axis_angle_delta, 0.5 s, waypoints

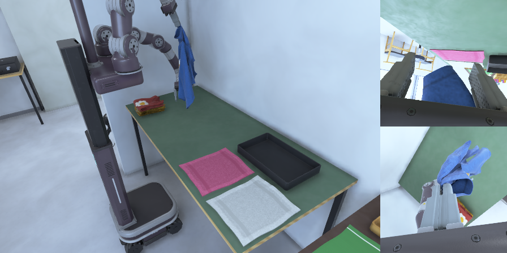R 430 0 1432, 39 5 -92, -64 -71 -31, 2. L 442 53 954, -35 -70 -62, 89 -46 1, 78. Base. Camera -218 -1280 1629, 40 76 -52, 86 -50 -7

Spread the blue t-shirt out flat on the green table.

right position: 0.0 0.0 0.0; rotation: -0.50 -0.41 0.76 0.1; gripper: 0.0
left position: -0.7 -1.4 0.0
base: 0.0 0.0 0.0
